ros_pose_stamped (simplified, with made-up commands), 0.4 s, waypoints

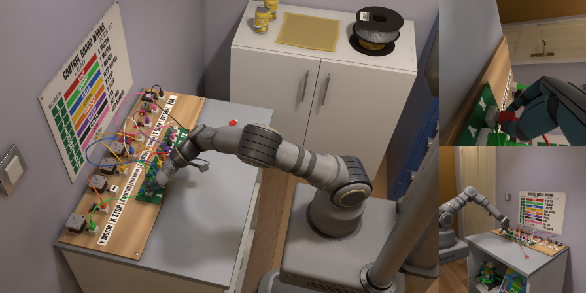R 590 8 908, 64 3 -76, 19 96 19, 3, tips 9 29 104, 13 52 106, 5 37 53. Base. Camera 193 735 1960, 17 -65 -74, -97 -25 0
pose: {position: {x: 0.5900, y: 0.0080, z: 0.9081}, orientation: {x: 0.124, y: 0.931, z: 0.059, w: 0.338}}
gripper: {position: 0.0032}
thumb: {thumb_x: 0.0086, thumb_y: 0.0291, thumb_z: 0.1037}
index: {index_x: 0.0126, index_y: 0.0524, index_z: 0.1064}
middle: {middle_x: 0.0054, middle_y: 0.0375, middle_z: 0.0529}
base: {forward: 0.0000, left: 0.0000, turn_left: 0.000}

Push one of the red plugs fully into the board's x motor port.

pose: {position: {x: 0.5900, y: 0.0080, z: 0.9001}, orientation: {x: 0.135, y: 0.932, z: 0.047, w: 0.334}}
gripper: {position: 0.0000}
thumb: {thumb_x: 0.0146, thumb_y: 0.0438, thumb_z: 0.0989}
index: {index_x: 0.0166, index_y: 0.0309, index_z: 0.0984}
middle: {middle_x: 0.0053, middle_y: 0.0378, middle_z: 0.0537}
base: {forward: -0.0002, left: 0.0000, turn_left: 0.000}
